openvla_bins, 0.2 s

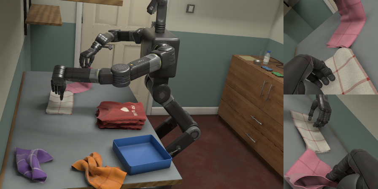R -362 -170 1941, -26 94 23, -55 5 -83, 0, tips 15 36 125, 22 50 126, 3 50 126, -13 48 122, -28 49 109. L -449 4 1672, -17 84 52, 24 55 -80, 38, tips 15 -20 124, 21 -73 126, 4 -74 126, -12 -74 122, -28 -76 110. Base. Camera 784, 13 -91 -40

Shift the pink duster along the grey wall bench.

135 132 140 124 126 130 0 128 128 128 128 128 128 128 128 128 128 128 128 128 128 128 128 128 128 128 128 128 102 128 128 128 128 128 128 128 128 128 128 128 128 128 128 128 128 128 128
